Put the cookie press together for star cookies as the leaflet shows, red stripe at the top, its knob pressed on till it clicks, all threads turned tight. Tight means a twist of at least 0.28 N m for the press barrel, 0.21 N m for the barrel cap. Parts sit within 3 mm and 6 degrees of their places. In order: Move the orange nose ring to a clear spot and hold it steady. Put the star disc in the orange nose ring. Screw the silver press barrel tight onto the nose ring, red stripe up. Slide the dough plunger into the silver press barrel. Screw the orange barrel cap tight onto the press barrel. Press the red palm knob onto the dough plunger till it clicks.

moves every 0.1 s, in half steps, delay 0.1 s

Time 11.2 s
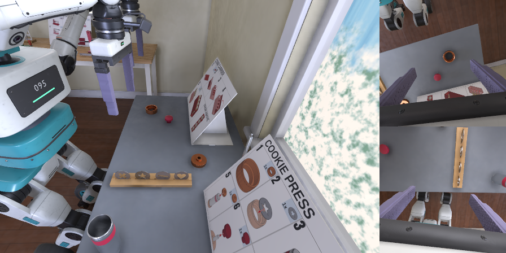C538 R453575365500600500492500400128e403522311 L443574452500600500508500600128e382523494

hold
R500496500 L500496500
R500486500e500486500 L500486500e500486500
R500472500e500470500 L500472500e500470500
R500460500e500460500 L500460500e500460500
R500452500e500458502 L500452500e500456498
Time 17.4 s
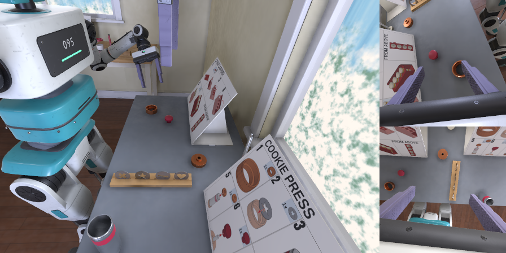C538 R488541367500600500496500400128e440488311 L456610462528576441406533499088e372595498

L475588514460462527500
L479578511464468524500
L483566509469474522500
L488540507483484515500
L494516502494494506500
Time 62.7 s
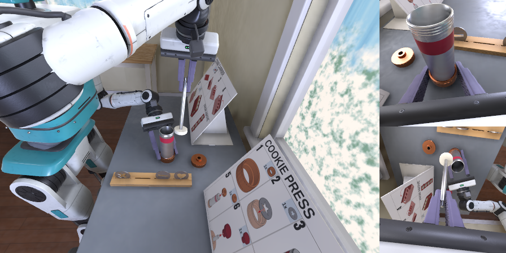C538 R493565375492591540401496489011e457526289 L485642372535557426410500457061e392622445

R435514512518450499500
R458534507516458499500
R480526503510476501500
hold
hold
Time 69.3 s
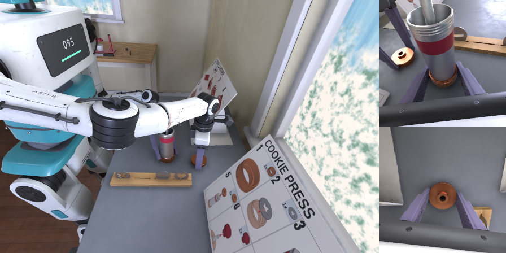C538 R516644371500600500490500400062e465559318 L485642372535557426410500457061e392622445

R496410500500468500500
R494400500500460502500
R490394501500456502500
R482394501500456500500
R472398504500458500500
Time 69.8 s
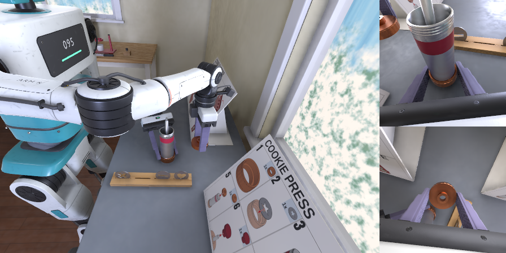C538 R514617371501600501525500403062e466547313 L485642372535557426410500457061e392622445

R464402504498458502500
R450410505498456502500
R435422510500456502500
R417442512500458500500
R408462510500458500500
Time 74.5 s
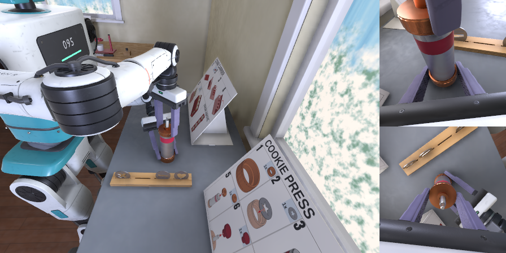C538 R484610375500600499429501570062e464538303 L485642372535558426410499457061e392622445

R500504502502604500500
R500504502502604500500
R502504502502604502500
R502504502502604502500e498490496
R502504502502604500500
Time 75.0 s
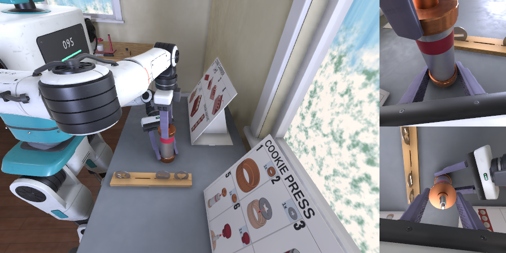C538 R484610375500600499518501598062e464537303 L485642372535558426410500457061e392622445

R500504500502604498500
R500504500502604498500
R502504502502600500500
R502504502502588500500
R500504502500570500500
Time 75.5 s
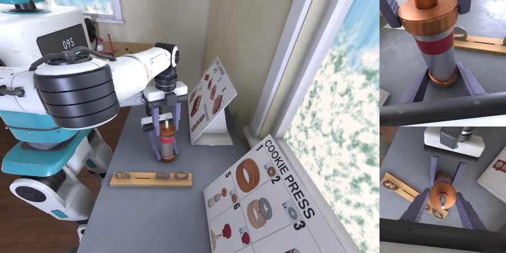C538 R484610375500600500591500541062e463535303 L485642372535558426410500457061e392623445

R500504500500540498500
R500504500500514498500
hold
hold
R500500500500500500500
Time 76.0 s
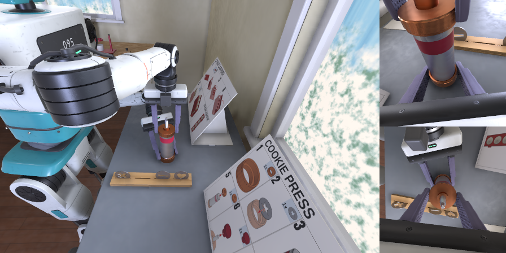C538 R484610375500600500600500509062e463534303 L485642372535557426410500457061e392623445

hold
hold
hold
R500500500500500500511
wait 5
R500502500500490500500
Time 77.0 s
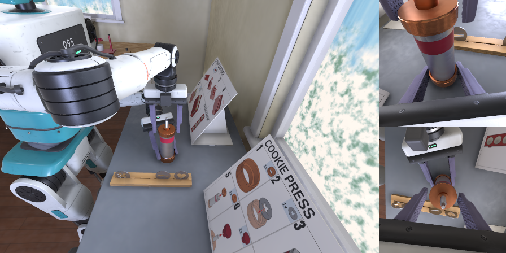C538 R484610375500600500600500509073e463534303 L485642372535558426410500457061e392623445

R502502500500466500500
R502502500500440500500
R502502500500418500500
R502500500500406500500
R500500500500402500500
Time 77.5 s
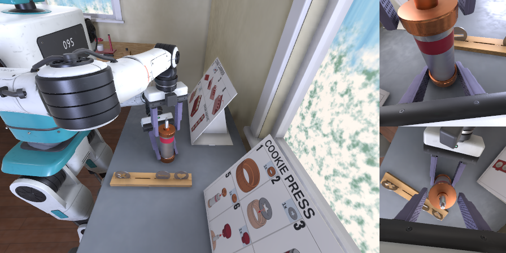C538 R484611375500600500582500557073e463535303 L485642372535558426410500457061e392623445

R500500500500402500500
R500500500500402500500
R502500500500400500500
R502500502500400500500
R500500502500402500500
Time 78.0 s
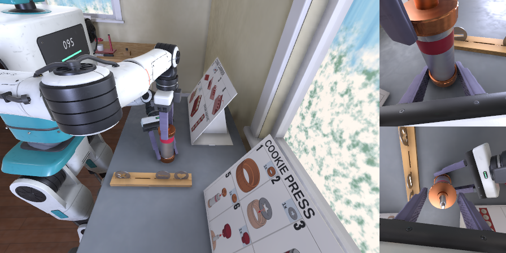C538 R484610375500600500502500600073e464537303 L485642372535558426410500457061e392623445

R500500500502402500500
R500500500502402500500
R500500500500402500500e500500500
R500500500500400498500
R500500500500400498500
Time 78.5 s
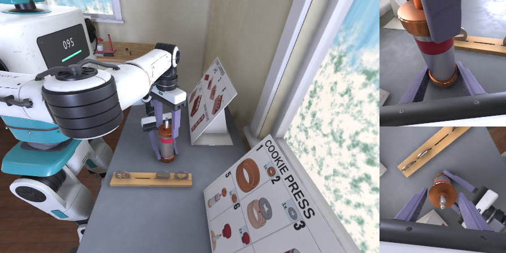C538 R484610375500600500420500561073e464539303 L485642372535558426410500457061e392623445

R500500500500402500500
R500500500500402502500
R500500500500402500500
R500500500500402500500
R500500500500406500500
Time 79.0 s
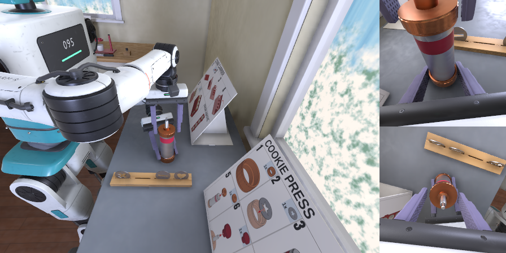C538 R484610375500600500407500462073e464540302 L485642372535558426410500457061e392623445

R500500500500420500500
R500500500500442500484
R500500500500470500500
hold
hold
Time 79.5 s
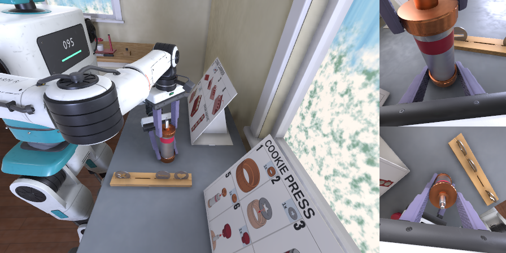C538 R484610375500600500433500426061e464541302 L485642372535558426410500457061e392623445

hold
R502500500500502500493
R502500500500502500504
hold
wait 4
R500500500500526498500
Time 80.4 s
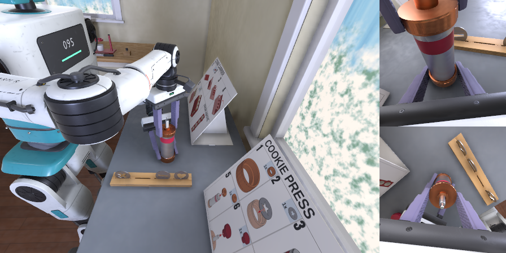C538 R484610375500600500432500426061e464541303 L485642372535558426410500457061e392623445

R500502500500556498500e500492502
R502502500500578500500
R502502500500592500500
R500502500500598500500
R500502500500598500500
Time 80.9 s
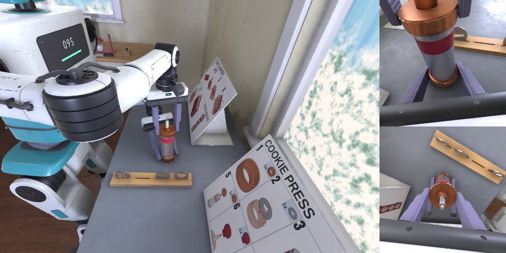C538 R484610375500600500404500473061e464540303 L485642372535558426410500457061e392622445

R500502500500600500500
R500502500500600500500
R500502502500598500500e500492504
R500502502500598500500
R500502502502600500500
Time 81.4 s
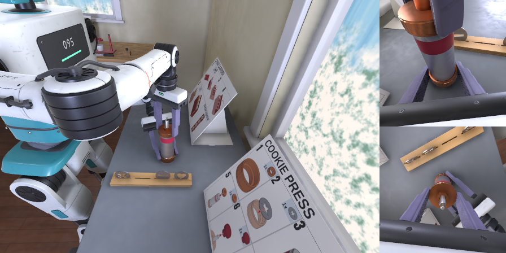C538 R484610375500600500421501562061e464539303 L485642372535558426410500457061e392623445

R500502500502600500500
R500502500502598500500
R500502502502598500500
R500502502502600500500
R500502502502600500500e500492502
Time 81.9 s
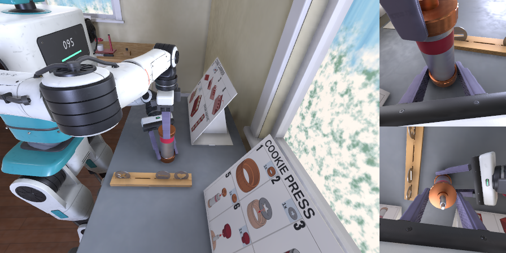C538 R484611375501600499504501600061e464538303 L485642372535558426410500457061e392623445

R500502502502598500500
R500502502502598500500
R500502502502600500500
R500502502502596500500
R500502502502584500500
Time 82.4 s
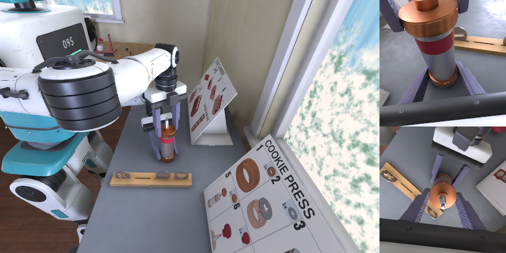C538 R484611375500600499583500555061e464536303 L485642372535557426410500457061e392622445

R500502502502568500500
R500502502502538500500
hold
hold
R500500500500500500500
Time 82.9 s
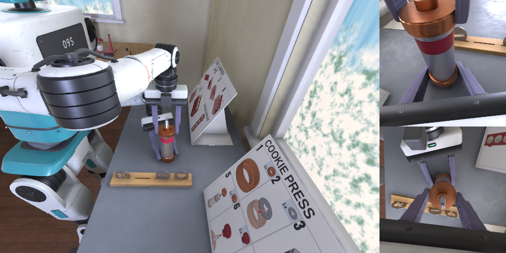C538 R484611375500600499600500509061e464535303 L485642372535557426410500457061e392622445

hold
hold
hold
R500500500500500500511
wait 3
R500500500500498500500
R502500500500478500500
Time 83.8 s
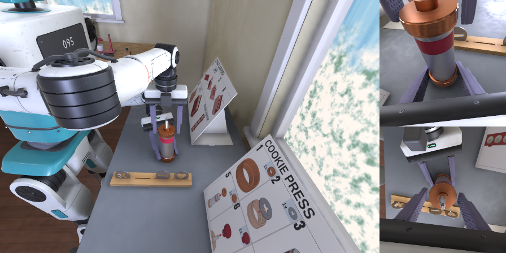C538 R484611375500600500600500509072e464535303 L485642372535558426410500457061e392622445

R502502502500452500500
R500502502500426500500
R500500500500410500500
R500500500502404500500
R500500500502402500500
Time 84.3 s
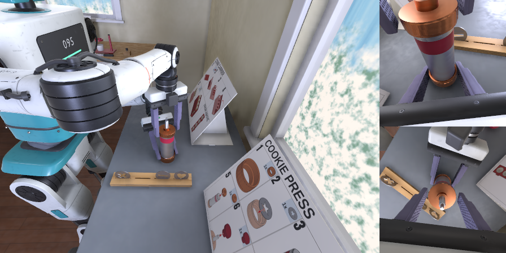C538 R484611375500600500577500564072e464537303 L485642372535558426410500457061e392622445

R500500500500400500500
R500500500500400498500
R500500500500402498500
R500500500500402500500
R500500500500400500500
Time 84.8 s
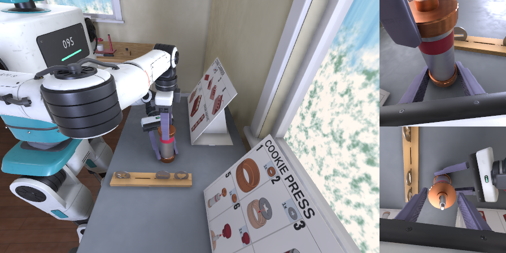C538 R484611375501600500493500600072e464538303 L485642372535558426410500457061e392622445

R500500500500400500500
R500500500500402500500
R500500500500402500500
R500500500500402500500e500496502
R500500500500400500500
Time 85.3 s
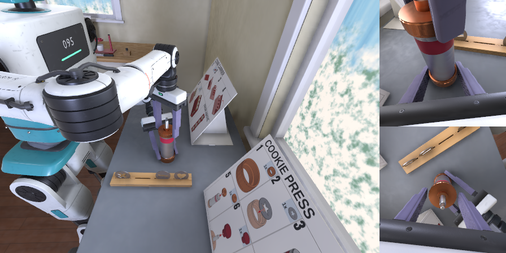C538 R484611375500600500415500553072e464540303 L485642372535558426410500457061e392622445

R500500500500400500500
R500500500500402500500
R500500500500402500500
R500500500500400500500
R500500500500400500500
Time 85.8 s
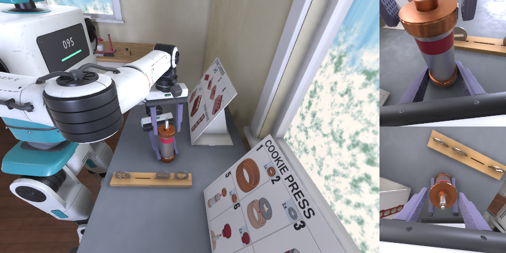C538 R484611375500600500412500453072e464541302 L485642372535558426410500457061e392622445

R500500500500402500500
R502500500498414500500
R502500500498430500484
R500500500500456500500
hold
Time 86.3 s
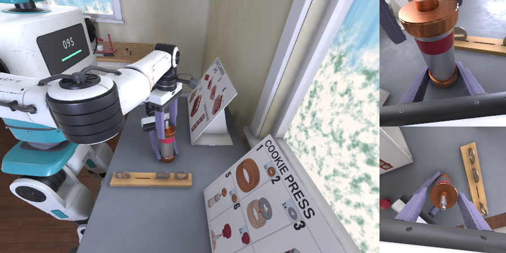C538 R484611375500600500462500407072e464541303 L485642372535558426410500457061e392622445

hold
hold
hold
R500502502502500500493
R500502502502500500504
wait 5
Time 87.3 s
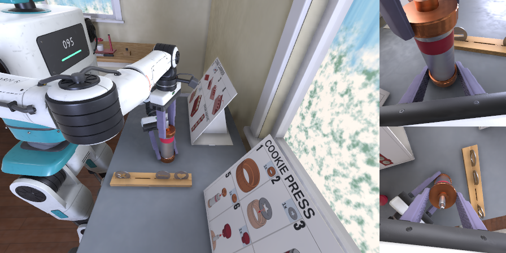C538 R484611375500600500465500406061e464541303 L485642372535557426410500457061e392622445

R500502502502530500500
R500502502502562500500
R500502502502586500500
R500502502502600500500e500494500
R500502502502606500500
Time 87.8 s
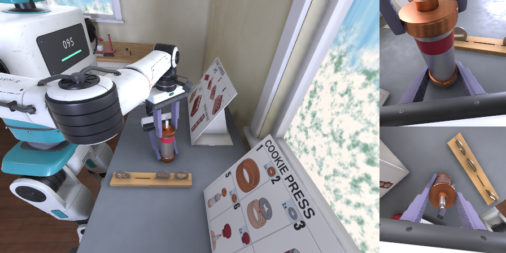C538 R484611375500600500418500443061e464541303 L485642372535557426410500457061e392622445

R500502502502608500500
R500502500500608500500
R500502500500608500500
R500502500502608500500
R500502500502608500500e500494502
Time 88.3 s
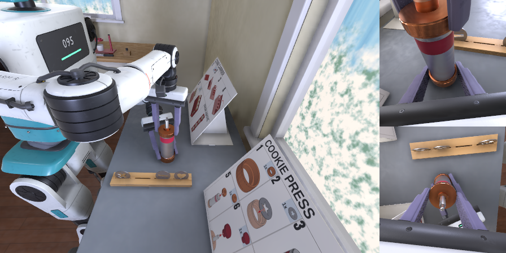C538 R484611375500600500408500540061e464540302 L485642372535557426410500457061e392622445

R500502502500608500500
R500502502500608500500
R500502502502608500500
R500502502502608500500
R502502502502608502500
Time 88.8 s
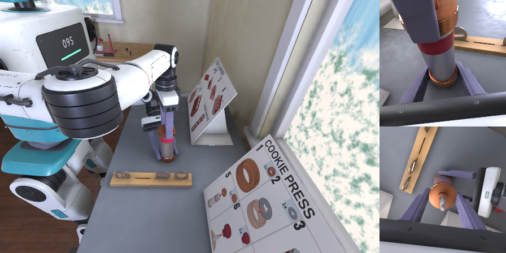C538 R484611375501600499477501597061e464539303 L485642372535558426410500457061e392622445

R502502502502606500500e498490496
R500502502502590500500
R502502502502572500500
R502500502502558500500
R500500502502548500500
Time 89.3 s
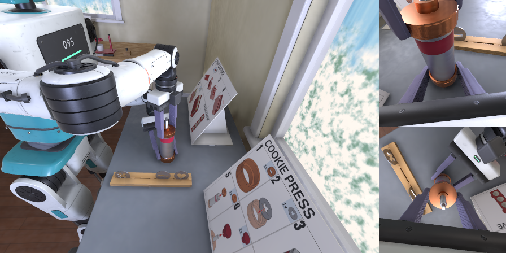C538 R484611375500600499555501584062e464537303 L485642372534557425409500459061e393622445

R500500502502538500500
R502500502502528500500
hold
R504500500
R504500500500506498500
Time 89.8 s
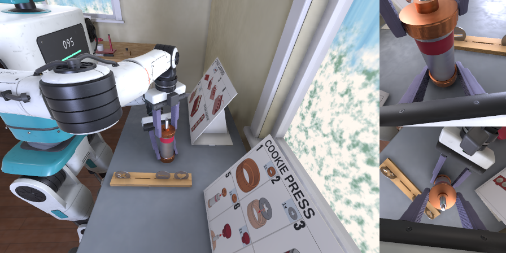C538 R483611375500600500572500570061e464537303 L485642372533558425409500459061e393622445

hold
hold
R504500500502506500514 L502502500500494500519
hold
R504500500
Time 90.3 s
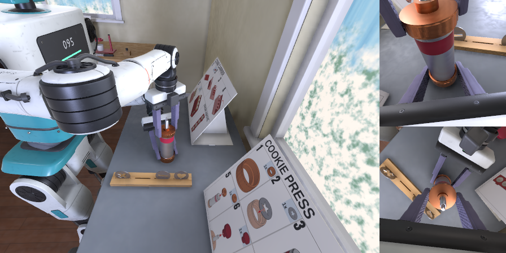C538 R484611375500600500573500569075e464537303 L485642372533558426409499459076e393622445

L502498500500496498500
hold
hold
L502500500
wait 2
R500470500 L488482525
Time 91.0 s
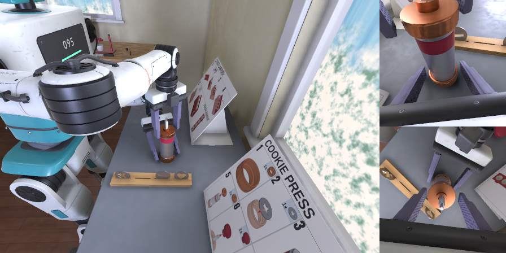C538 R484611375500600500574500567075e464537303 L485642372535558426410500457080e392622445

R500438498 L475462552
R500418496 L469454572510502503500
R499416488 L471454584524506506488
R499440454 L482464599541510511500
R497472420 L491476611553512515500
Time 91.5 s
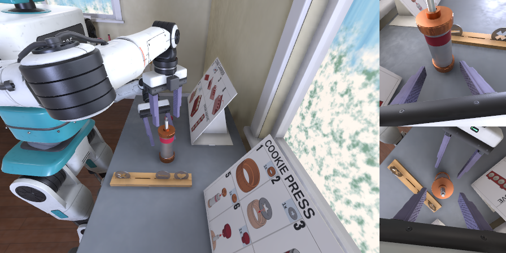C538 R484595374500600501574499567075e462529301 L479633387533564431409502458080e392622453

R498492402 L500482616559512518500e620464564
R497498400 L504486620561514520500e628442582
R496504402498500500500 L506488624560516522500e621420600
R496506402 L506494624558516522500e606394611
R498506402 L505508606549514521500e576396593
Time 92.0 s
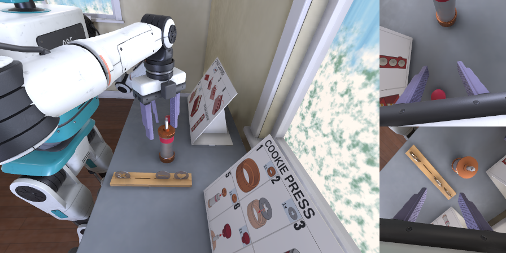C538 R483592349501600501574499567075e452529280 L479628418514595471404506473068e422609474

R497506400 L501522580539510519500e550422557
R497508400 L501518544523506511500e526460524
R496508404 Le509486507
R496508416
R498506432 L500500500500500500500
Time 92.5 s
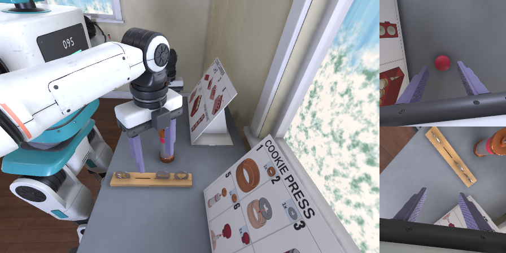C538 R482593322500600501574499567075e436533262 L479631436500600500402500482068e434592488

R499504460
hold
hold
hold
R500500500 L500518496500500500488e496496506
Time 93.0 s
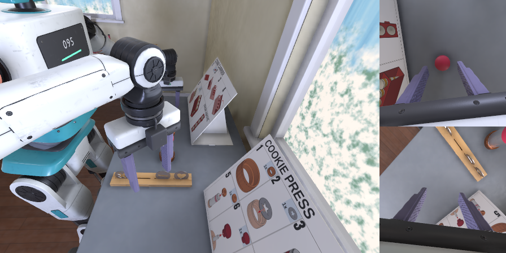C538 R481594313500600500574500568075e431535257 L479631436500600500402500482068e434592488

L500536496e495492512
L502542498e491498511
L502540500e488504505
L500534500
L498526500
